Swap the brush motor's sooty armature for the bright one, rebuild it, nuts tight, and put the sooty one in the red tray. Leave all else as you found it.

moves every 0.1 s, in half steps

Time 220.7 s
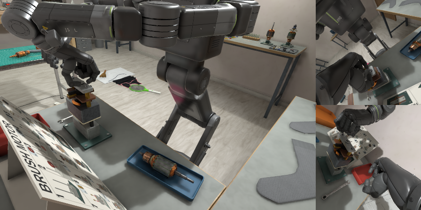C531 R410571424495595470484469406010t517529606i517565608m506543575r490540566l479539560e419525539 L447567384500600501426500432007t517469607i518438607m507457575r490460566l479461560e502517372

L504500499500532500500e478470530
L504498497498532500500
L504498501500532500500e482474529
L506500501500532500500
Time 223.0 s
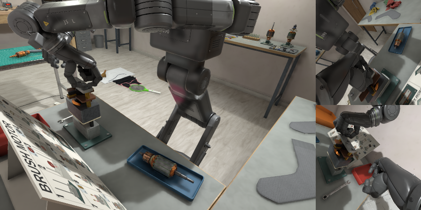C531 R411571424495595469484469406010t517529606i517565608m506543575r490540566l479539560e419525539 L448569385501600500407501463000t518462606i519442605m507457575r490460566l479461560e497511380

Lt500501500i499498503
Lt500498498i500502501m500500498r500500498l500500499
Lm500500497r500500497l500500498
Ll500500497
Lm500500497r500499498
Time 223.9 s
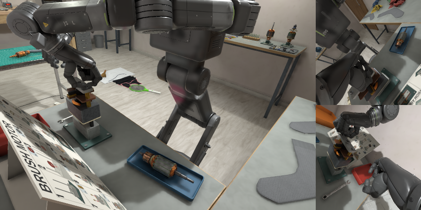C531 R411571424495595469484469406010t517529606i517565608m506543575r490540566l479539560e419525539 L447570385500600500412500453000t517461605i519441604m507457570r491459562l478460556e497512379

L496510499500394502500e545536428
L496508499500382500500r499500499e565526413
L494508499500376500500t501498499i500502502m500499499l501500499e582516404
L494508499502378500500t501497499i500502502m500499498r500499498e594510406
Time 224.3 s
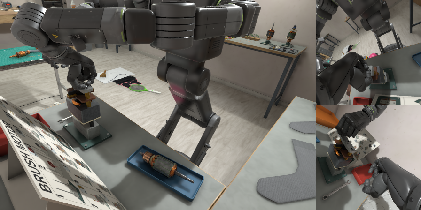C531 R411571424495595469484469406010t517529606i517565608m506543575r490540566l479539560e419525539 L447570384500600499470499405000t518462605i519443604m507456569r490459561l479460555e509516363

L495508497502376502500t501496498i500502502l500500498e599498411
L497508496502378502500t500494497m500500498r500499498e601490423
Re500502500 L499508496500380502500t500492496i499501502l500499499e595476438
L499508496502386502500e584464452
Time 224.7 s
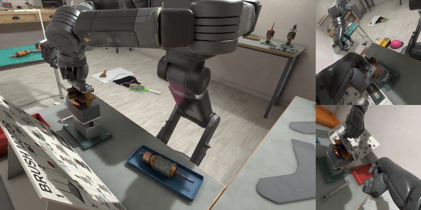C531 R410571424495595469484469406010t517529606i517565608m506543575r490540566l479539560e419524539 L446570383500600499538499408000t517462606i520445603m507456567r490458559l478460554e527513348

L502506500502394502500t502490495i500501503m500500498r500500498l500499499e566446469
L500506500502410502500t502491495i500502502
L500504502500422502500
L503506504500428500500t502494497i499499503e499408520
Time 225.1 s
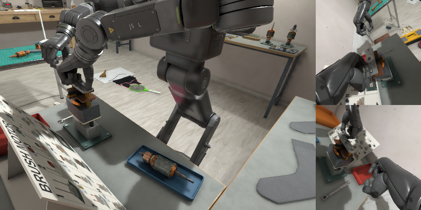C531 R410571424495595470484469406010t517529606i517565608m506543575r490540566l479539560e419525539 L446570382500600499588500453000t516460604i520447603m507456565r490458558l478459553e536501345

L505504505500434500500
L507502507502438500500t503495499i500502500m500500501l501500500e486436527
L507502509502440500500t503495499e493482509
L507502509500438500500t504494498i501504499m499500500e495522495
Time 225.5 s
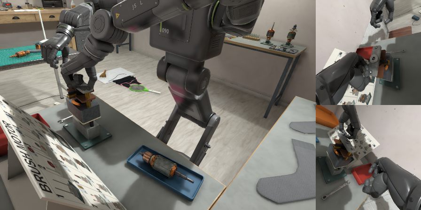C531 R410571424495595469484469406010t517529606i517565608m506543575r490540566l479539560e419525539 L446570382501600500599499488000t514457603i519446605m507456565r490458558l479459553e535489349

L505502507500422500500e486552490
L505502507500400502500t505494498i501505499m500499499r500499499l500500499e466554501
L506502509500384502500t505493497i501506498m500499499e439534524
L504502512498380502500t505492497m500499498e418514545
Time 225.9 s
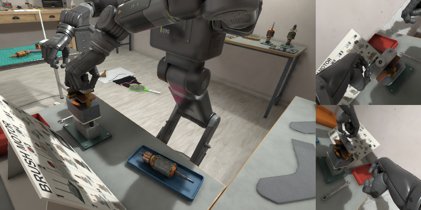C531 R411571424495595470484469406010t517529606i517565608m506543575r490540566l479539560e419525539 L448570381500600500583499556000t514456604i520447605m506455564r490457557l478459552e530496349

L502502512498412500500i500507497r500499499l500499499e430506544
Le460504527
L496504513500488500500t507492497i501507497
Lt507493496
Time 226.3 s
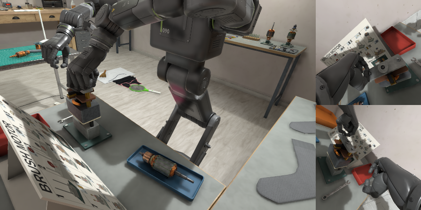C531 R411571424495595470484469406010t517529606i517565608m506543575r490540566l479539560e419525539 L448570381500600500564500577000t512455604i520448605m506455563r490457556l478458551e523497354

L498504511
Lt507493496
Lt507494497
L500498502i500504498
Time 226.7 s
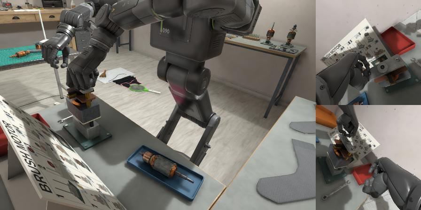C531 R411571424495595470484469406010t517529606i517565608m506543575r490540566l479539560e419525539 L448570382500600500564500577000t512453602i521450605m506455563r490457556l478458551e522497354

Lt506495498
hold
Lt505496497
Li500503498
Lt504501500i499499501m500499497r499499498l500499498
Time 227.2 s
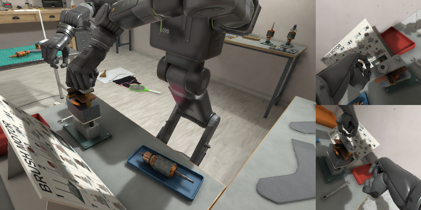C531 R410571424495595469484469406010t517529606i517565608m506543575r490540566l479539560e419525539 L448570382500600500564500577000t513453603i523450605m506455563r490457556l478458551e523497353

Lt503505502i498495502m500500498l500500499
Lm500501501r500501501l501501501
Lm500502504r500502503l501502503
Lt504499500i500502499m500501505r500502504l501502504
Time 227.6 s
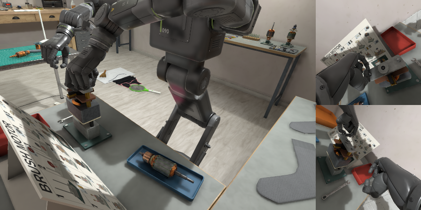C531 R410571424495595470484469406010t517529606i517565608m506543575r490540566l479539560e419525539 L448570381500600500564500577000t513456603i521445607m506456563r490457557l478459551e523496353

L503496508t503500500m500500504r500501502l500500501
L506488511t503506502i500498500m500500505r500500503l500500503
L508480513500504502500t503513503i499492501m500500506r500500504l500501503
L506480513500514502500t502515503i498490502m500500506r500501503
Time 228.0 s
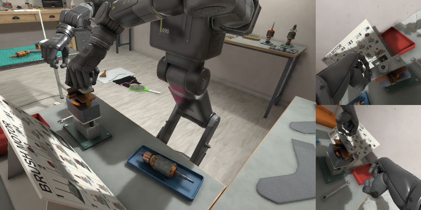C531 R410571424495595470484469406010t517529606i517565608m506543575r490540566l479539560e419525539 L448568382500600500564500577000t514459604i521443607m506456569r490458561l478460555e523496353

L504486512500524502500t503514503m500500505r500500502l500500502
L503492504500528500500t501506502r500500502l501500502
L504494499500532500500t501501501i499499500r500500502
L504496499500532502500t500498500i499500500r500500502l500500502
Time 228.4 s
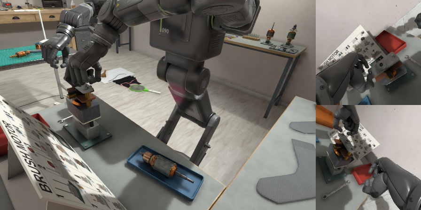C531 R410571424495595469484469406010t517529606i517565608m506543575r490540566l479539560e419525539 L448567383500600499577500564011t517471607i519436608m506456574r490459564l479460558e527495351

L502496500500532502500i499501500r500500502e524498486
L500496500502532502500l500500501
L500496500500532500500t501499500r500501501
L502498500500532500500
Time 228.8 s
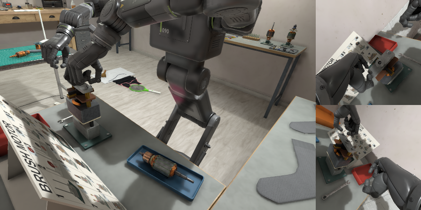C531 R410571424495595469484469406010t517529606i517565608m506543575r490540566l479539560e419525539 L448566383500600500589500545009t517470606i518436608m506456574r490459565l478460559e532495348

L502498500500532500500r500501501l501501501
L502496500502532500500
L502496500500532500500e519498491
L502496500500532502500
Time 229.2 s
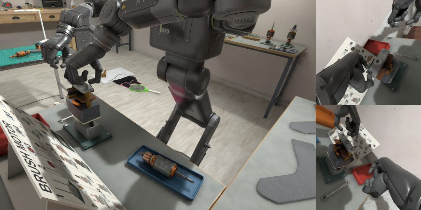C531 R410571424495595469484469406010t517529606i517565608m506543575r490540566l479539560e419525539 L448566383500600500597500525008t518469607i518436608m506456574r490460566l479461560e536496346

L502496500500532502500
L502498500500532500500
L502498500500532500500
L502498500500532500500
